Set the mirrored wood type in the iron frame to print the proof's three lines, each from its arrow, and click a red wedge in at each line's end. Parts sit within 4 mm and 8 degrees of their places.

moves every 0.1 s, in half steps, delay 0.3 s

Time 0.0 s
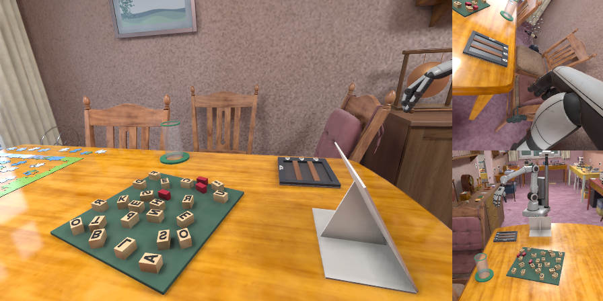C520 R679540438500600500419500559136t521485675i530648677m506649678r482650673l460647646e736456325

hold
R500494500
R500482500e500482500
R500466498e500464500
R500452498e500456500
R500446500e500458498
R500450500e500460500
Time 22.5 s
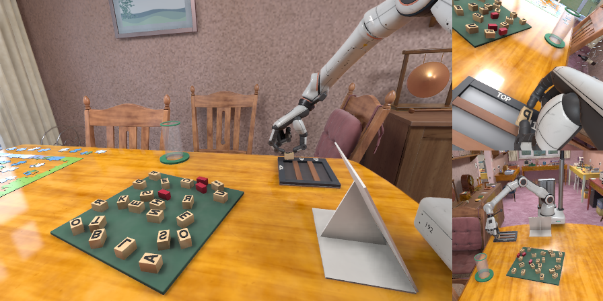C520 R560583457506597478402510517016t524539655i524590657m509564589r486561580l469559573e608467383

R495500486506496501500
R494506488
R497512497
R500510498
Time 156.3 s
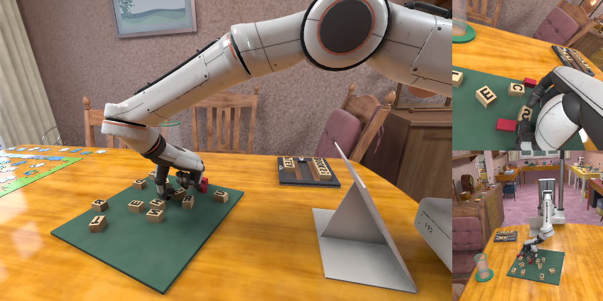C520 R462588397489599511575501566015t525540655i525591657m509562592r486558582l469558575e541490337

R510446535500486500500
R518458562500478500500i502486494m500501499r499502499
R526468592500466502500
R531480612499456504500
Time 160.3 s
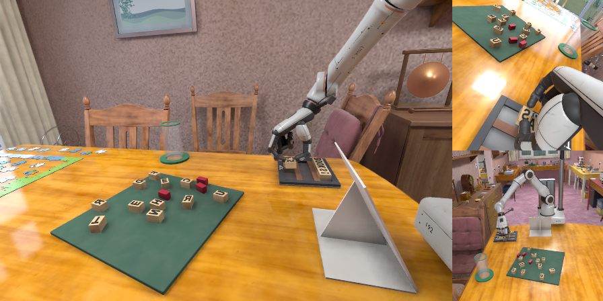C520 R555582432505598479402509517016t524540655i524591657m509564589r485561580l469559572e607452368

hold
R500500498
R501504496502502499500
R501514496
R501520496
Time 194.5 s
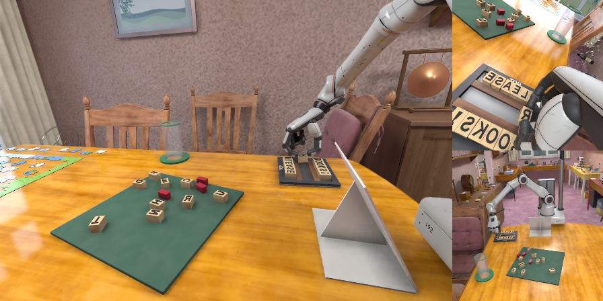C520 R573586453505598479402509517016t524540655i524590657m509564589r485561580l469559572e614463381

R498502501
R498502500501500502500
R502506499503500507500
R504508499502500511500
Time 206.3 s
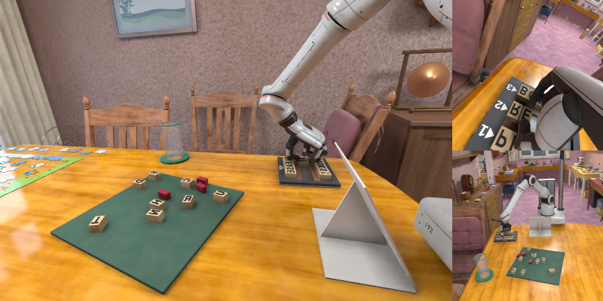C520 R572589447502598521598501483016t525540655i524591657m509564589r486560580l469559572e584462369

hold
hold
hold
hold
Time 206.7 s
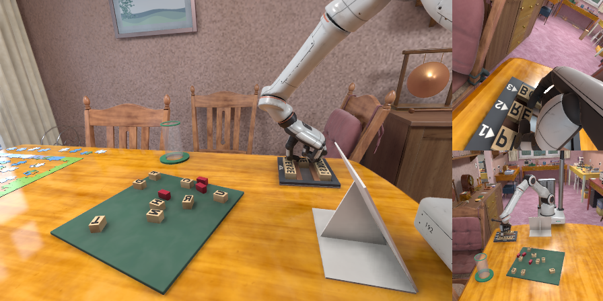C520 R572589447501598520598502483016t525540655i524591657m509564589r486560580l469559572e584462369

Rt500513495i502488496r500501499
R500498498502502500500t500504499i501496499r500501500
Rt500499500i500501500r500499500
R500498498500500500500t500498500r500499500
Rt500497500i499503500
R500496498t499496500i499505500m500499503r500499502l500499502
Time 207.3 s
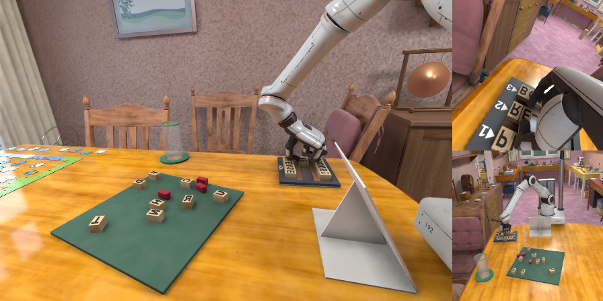C520 R572589447501598521598503482016t525540655i525591657m509564589r486560580l469559572e584462369

R500486498t499498500m500499508r500498506l500498505
R499474496500498500500m500498510r500499504
R486462491500494500500m500500508r500499508l502496505
R468456480500488500500m500500507l502497505
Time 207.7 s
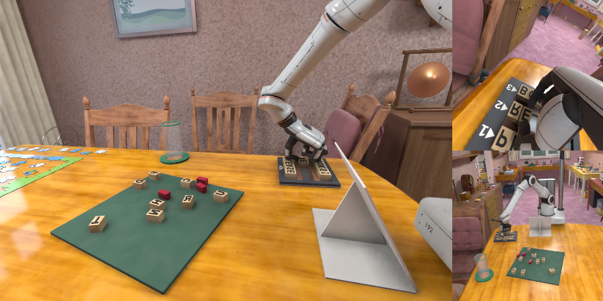C520 R572588447501598521598502482022t524536655i524596657m509563593r486558582l469558574e584461368

R440462466502480500500m500500505r500499506
R417474452502472500500l500500503
R398484445502466499500m500500502r499500503l500500502
R388492441502462499500l500500502
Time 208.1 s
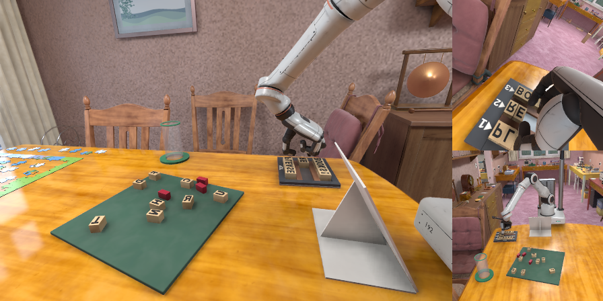C520 R565580443499598521600503491022t524536655i524596657m509562603r486557590l470554581e584456362

R387496439502462500500l500501502
R387498439500462502500r500500501
R385496438500460502500
R387496439501460502500
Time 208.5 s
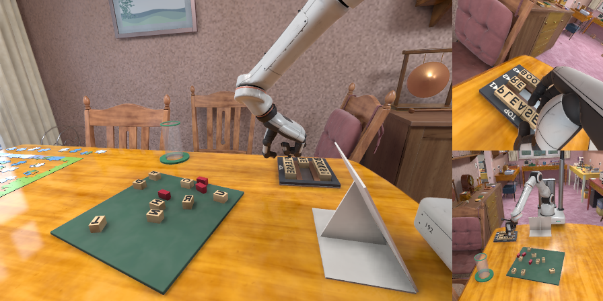C520 R538578429494597522598501522022t524536655i524596657m509562605r486557593l469555584e577455352

R387496439501460502500
R385496440501460502500
R383496440501460502500
R385496440501460502500
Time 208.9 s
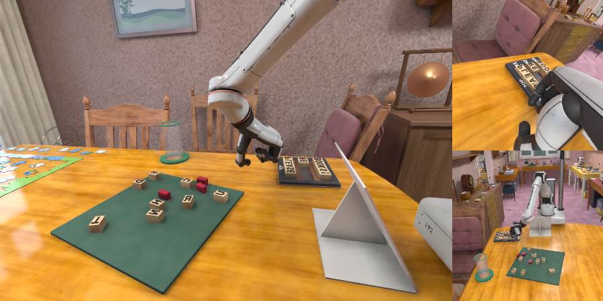C520 R516577417488597520589501546022t524536655i524596657m509562605r486557594l469555584e569456344

R387498441499458504500
R385498440499460504500
R386498443501460504500
R384498442501460504500
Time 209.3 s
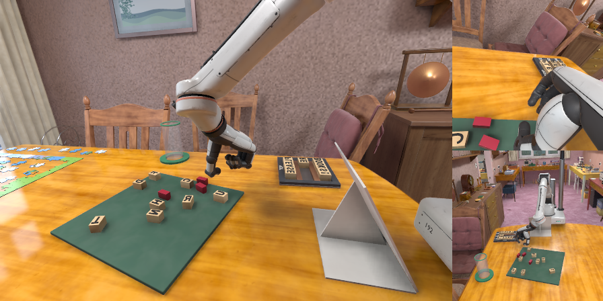C520 R487577402482597516568500573022t524536655i524596657m509562605r486557594l469555584e562459336

R384498442499460504500
R384498442499460504500
R384498444501458504500
R386498445501460504500
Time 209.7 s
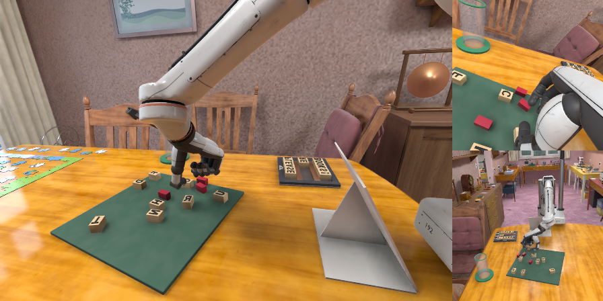C520 R465577390478597511548500588022t524536655i524596657m509562605r486557594l469555584e555465331

R384498444501460504500
R384500444499460506500
R394506451499462506500
R405514457501466506500
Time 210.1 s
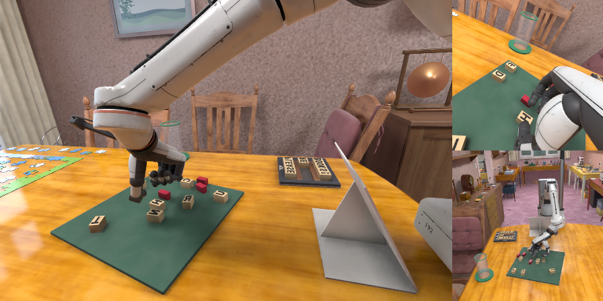C520 R439577376475597505519500598022t524536655i524596657m509562605r486557594l469555584e547474326

R429524469501476504500
R453530481499484504500
R479526493
R496518501
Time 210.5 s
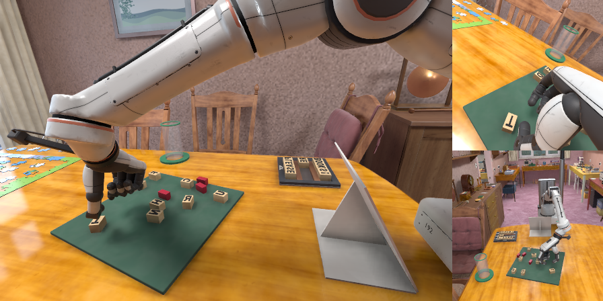C520 R419580366474597499495500600022t524536655i524596657m509562605r486557594l469555584e540488323

R501508504
hold
hold
hold
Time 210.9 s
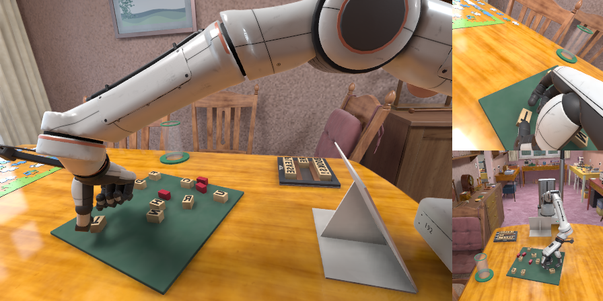C520 R415585364473596498492500600022t524536655i524596657m509562605r486557594l469555584e538492323

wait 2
R503498503
R503498505
hold
R504498501500498500500
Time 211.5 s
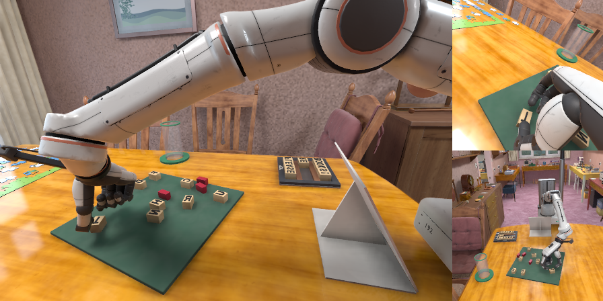C520 R415585365473596498492500600022t524536655i524596657m509562605r486557594l469555584e538491324

hold
hold
R502504499
R505512497
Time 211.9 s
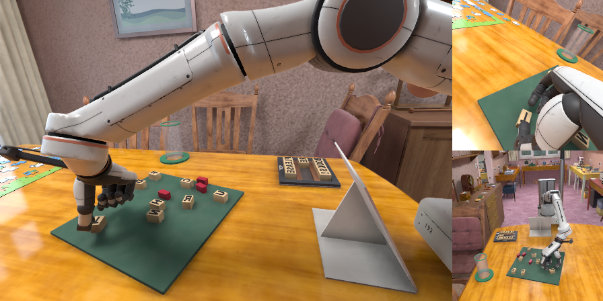C520 R416585365473596497491500600022t524536655i524596657m509562605r486557594l469555584e539491324

R505514497
R502510499
hold
hold
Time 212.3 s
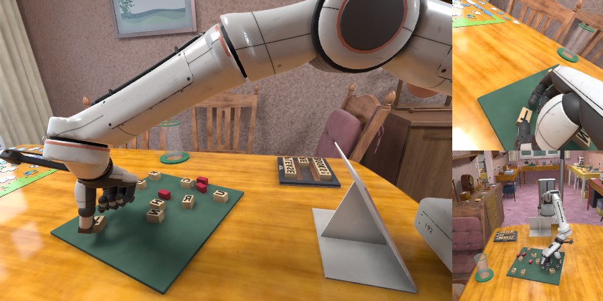C520 R416587364473596497491500600022t524536655i524596657m509562605r486557594l469555584e538491324

hold
hold
Rt500503500i500497500
R502500500498500500500t501505500i501495500
Ri501495500
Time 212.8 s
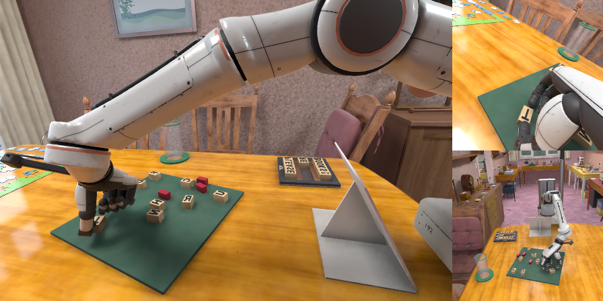C520 R416588364473596497491500600022t524536655i524596657m509562605r486557594l469555584e538492324

Rt500503500i500495500
Rt500498499i500499499
R502496500t500504497i501494497m500500498r500500498l501500499
R502486500t501510496i502489495m500499495r500500496l501501496
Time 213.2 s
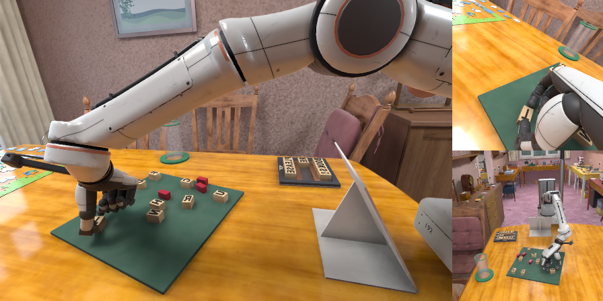C520 R416588364473596497491501600015t524540655i524592657m509562605r486557594l469555584e538492324

R504472501t501515495i502486494r500500496
R507454504500502500500m500500495r500500496l501501496
R513446505500504500500t502517494i503484494m500500495r500500496l501501497
R532444514500510500500r500501496l501501497
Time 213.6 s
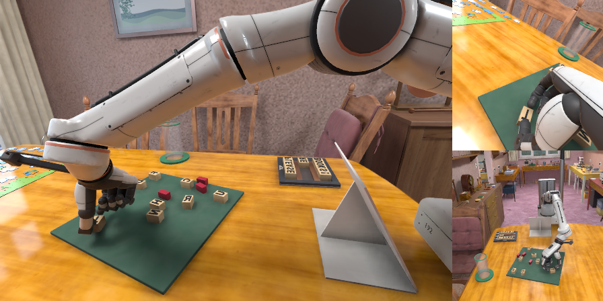C520 R416586364473596497491501600015t524539655i525591656m509561601r486557590l470556581e539491324

R558454526500518500500t501517493i503484493m500500496r500501496l500501497
R585468540498528500500m500500496r500501496l500501497
R606482549498534500500
R619494554498538500500m500501496r500501496l500501497
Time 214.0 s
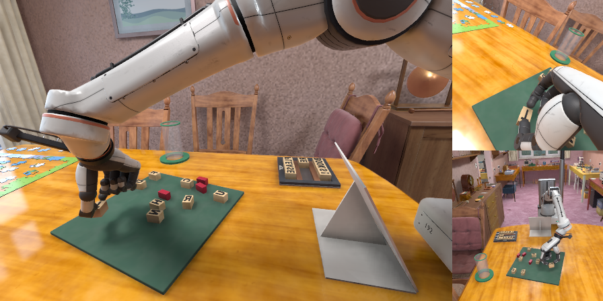C520 R422575367472596499499501600015t525540655i525590657m509561596r486558586l470558577e543481324

R621498555498540500500
R621500555498542500500
R622500557498542500500t501516493m500502498r499502498l500501499
R622500557499542498500
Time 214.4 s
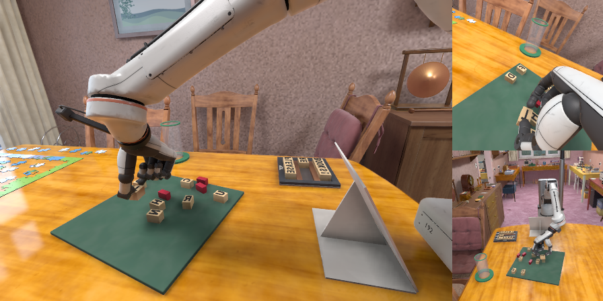C520 R446573379471596505525503597015t524540655i525590657m509562591r486559581l469559573e552467327

R623500555499542498500
R621500555499542498500
R622500557498542500500
R620500557500540500500
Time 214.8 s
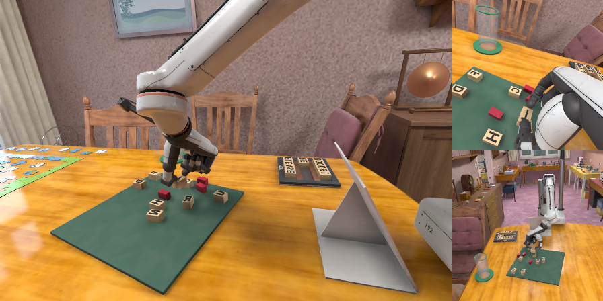C520 R471573391472595512553505585016t524540655i525590657m509564589r486560579l469560572e561458330

R621500555500542500500
R621500555499542498500
R619500554499542498500
R620500557500542500500
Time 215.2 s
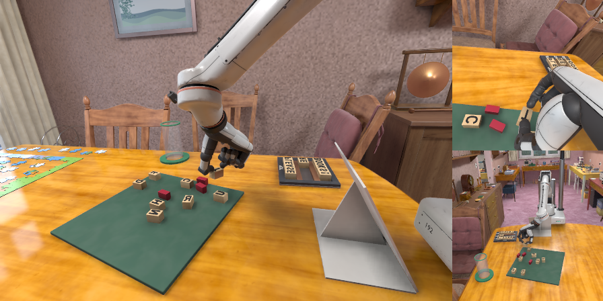C520 R497573404475595519576507565016t524540655i525590657m509564589r486560579l469560572e570452335

R620500557500542500500
R621500555500542500500
R621500555500542500500
R620500557502542500500
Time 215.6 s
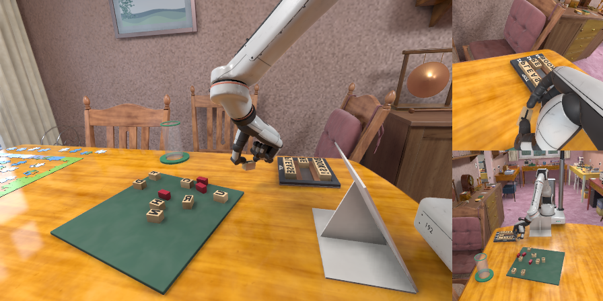C520 R523573416481595524592508539016t524540655i525590657m509564589r486560579l469560572e578449341

R618502556502540500500
R615504554500540498500
R611508551500540498500
R590520544502532500500
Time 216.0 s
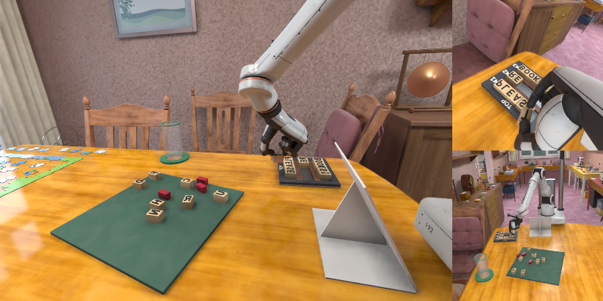C520 R552573430488595530599510506016t524540655i525590657m509564589r486560579l469560572e585447347

R570534533502524500500
R543542518500516498500
R521542509500508498500
R508534502
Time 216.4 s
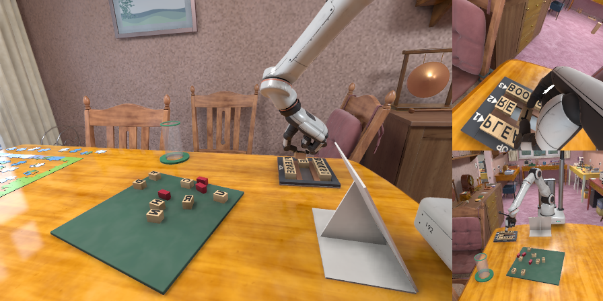C520 R569578438494595532598511486016t524540655i525590657m509564589r486560579l469560572e589449356

R502522499
R500508498
hold
hold
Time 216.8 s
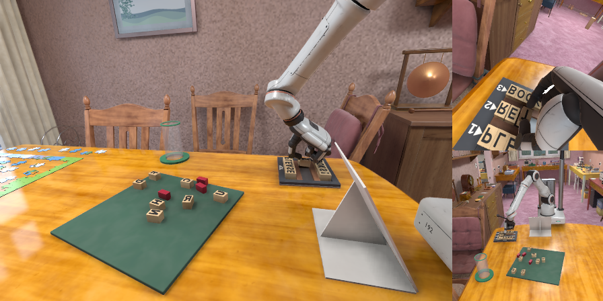C520 R571586440496595532598510483016t524540655i525590657m509564589r486560579l469560572e587453360

hold
hold
R499498496
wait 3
R502502499500502500500
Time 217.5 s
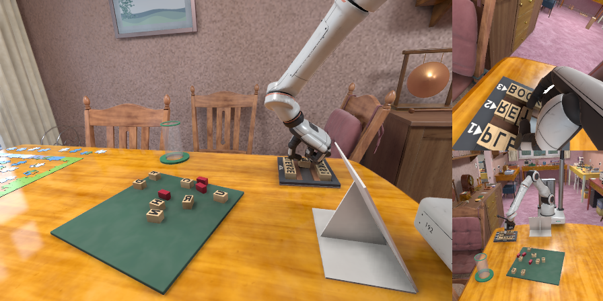C520 R571585439496595532598510483016t524540655i525590657m509564589r486560579l469560572e587453360

R502506500
R501508502498504500500
R502504500
R504502499500500498500
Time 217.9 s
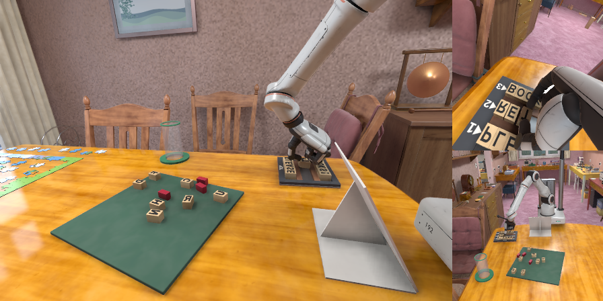C520 R571586440496595532598510482016t524540655i525590657m509564589r486560579l469560572e586454360

R502504499501500494500
R498506500500500492500
R498508501498500491500
R497508503498500491500
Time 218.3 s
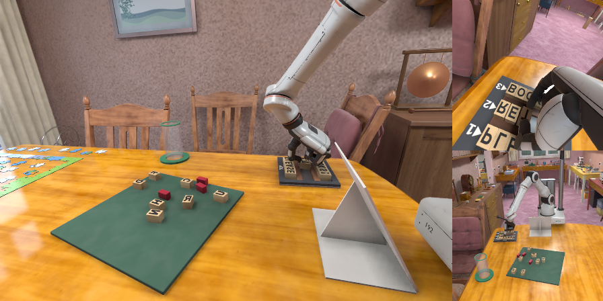C520 R572587440498595531598508481017t524539655i525590657m509564589r486560579l469560572e585455362

R498508501500500492500
hold
R500502500500500500500
Rt502517494r500501500
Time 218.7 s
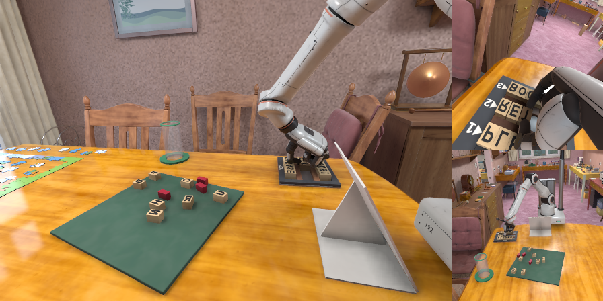C520 R571589440505595530598501481017t524539655i525590657m509564589r486560579l469560572e582459364

hold
R500498498
hold
hold
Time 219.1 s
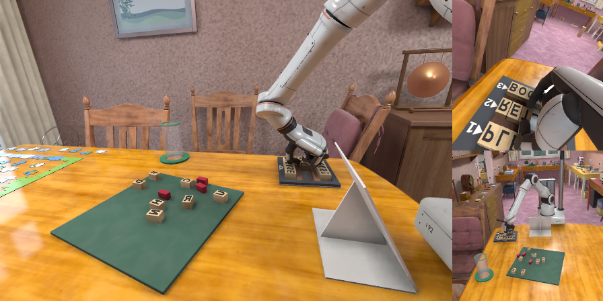C520 R571589440505595530598501480017t524539655i525590657m509564589r486561580l469560572e582459364

hold
R502500500t501511496i501490496
Rt500502499i500498499
Rt500499500i500501500
Rt500498500i500502500
Rt500497500i500503500
R500496498t500496500i500503500
